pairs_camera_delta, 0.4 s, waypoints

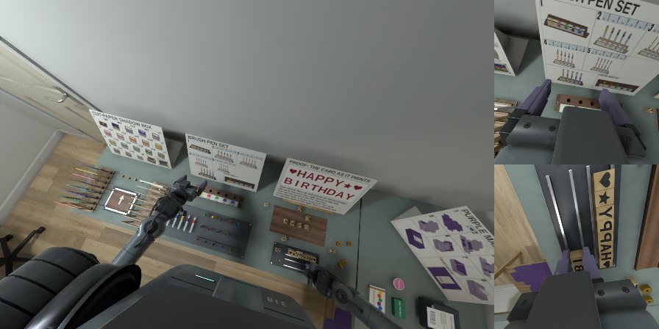R 315 541 847, 0 31 95, 26 -92 30, 25. L -250 79 791, 18 -38 91, 96 25 -8, 94. Base. Camera 1004, 0 -31 -95

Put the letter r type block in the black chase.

R: position x=+2 y=-1 z=-6 rotation rx=-0.1 ry=+0.3 rz=-0.1 grip=+8 | L: position x=+1 y=+0 z=+0 | base forward=+0 left=+0 turn_left=+0.0
